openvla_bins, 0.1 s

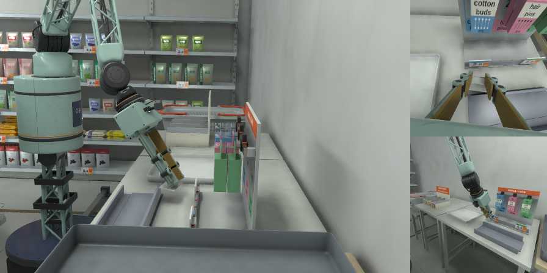R -96 118 1169, 51 86 5, -24 20 -95, 39. Base. Camera 458, 2 -97 -22

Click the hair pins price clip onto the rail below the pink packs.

125 124 126 129 127 133 50 128 128 128
